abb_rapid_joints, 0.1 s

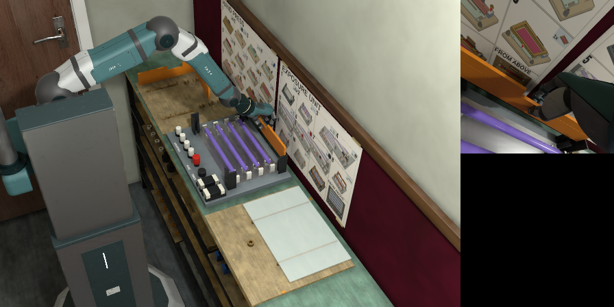R joints 91 64 86 -15 8, 66 -676 934, 8 -14 -99, -13 -98 13, 3, tips 15 38 124, 23 55 126, 6 58 125. Torso joints 811. Base. Camera -1279 75 2225, 66 -31 -68, -42 -91 0
MoveAbsJ [91.2,64.0,85.6,-14.6,8.1], vmax, fine, tool0;
g_MoveTo 3.1;
Set_thumb [15.2,38.3,124.3];
Set_index [23.4,55.3,125.6];
Set_middle [6.3,57.6,125.1];
Set_torso [811.2];
Set_base [0.0,0.0,0.0];

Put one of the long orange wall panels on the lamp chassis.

MoveAbsJ [91.1,64.6,86.7,-18.4,8.3], vmax, fine, tool0;
g_MoveTo 0.0;
Set_thumb [17.2,54.4,118.9];
Set_index [22.0,45.9,121.5];
Set_middle [6.3,52.5,122.3];
Set_base [0.1,0.0,0.0];
